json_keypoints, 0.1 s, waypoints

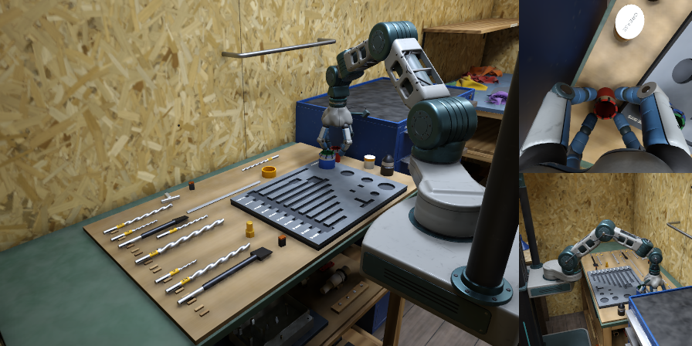R 585 -321 61, 0 0 -100, 26 97 0, 49, tips 0 -33 157, 34 0 157, 0 34 157, -34 0 157. Base. Camera -178 757 567, 67 -62 -42, -69 -73 -3
{"arm": {"points": [584.8, -321.8, 180.9, 575.7, -354.6, 60.8, 593.4, -288.3, 60.9], "thumb": [0.0, -33.2, 157.5], "index": [34.3, 0.0, 157.2], "middle": [0.0, 34.4, 157.2], "ring": [-34.2, 0.0, 157.1]}, "base": [0.0, 0.0, 0.000]}

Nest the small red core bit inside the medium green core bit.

{"arm": {"points": [584.4, -322.0, 180.9, 576.7, -349.5, 60.9, 591.6, -293.9, 61.0], "thumb": [0.0, -26.3, 157.5], "index": [28.9, 0.0, 157.2], "middle": [0.0, 29.0, 157.2], "ring": [-28.7, 0.0, 157.1]}, "base": [0.1, 0.0, 0.000]}
